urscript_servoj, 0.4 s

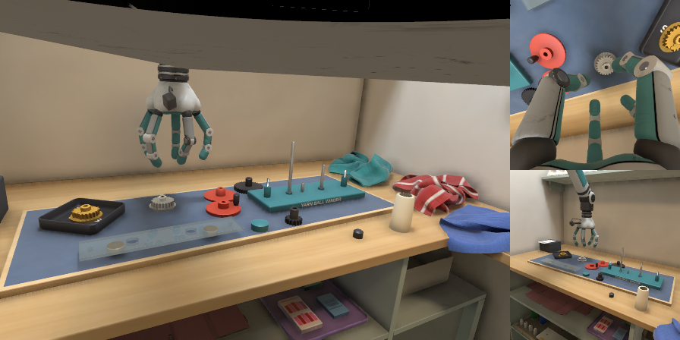R joints -27 59 73 0 47 -15, 640 294 126, 0 0 -100, 75 66 0, 50, tips 0 -24 147, 48 -16 147, 30 41 147, -15 20 147, -58 -19 147. Torso joints 861. Camera -28 181 289, 96 -8 -27, -7 -100 5
servoj([-0.4655, 1.0354, 1.2803, 0.0081, 0.8239, -0.2619])
rq_move(174)
set_thumb([0.000, -0.024, 0.147])
set_index([0.048, -0.016, 0.147])
set_middle([0.030, 0.041, 0.147])
set_ring([-0.015, 0.020, 0.147])
set_little([-0.058, -0.019, 0.147])
set_torso([0.861])

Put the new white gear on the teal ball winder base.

servoj([-0.4670, 1.0556, 1.2699, 0.0045, 0.8137, -0.2550])
set_index([0.047, -0.016, 0.147])
set_middle([0.030, 0.042, 0.147])
set_little([-0.058, -0.019, 0.146])
